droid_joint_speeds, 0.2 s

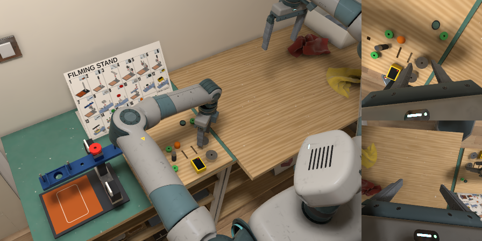R joints 123 40 -108 64 -70 104 -157, 683 -400 347, 0 0 -100, 0 100 0, 128. L joints 98 12 -103 94 97 -79 -59, 582 -29 63, 0 0 -100, 64 -77 0, 64. Torso joints 621. Camera -92 431 1123, 57 -30 -76, -44 -90 2

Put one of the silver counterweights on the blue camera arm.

[0.00, 0.00, 0.00, 0.00, 0.00, 0.00, 0.00, 0.00, -0.08, 0.02, -0.04, 0.03, -0.10, 0.08, 0.07, 0.50, 0.000]
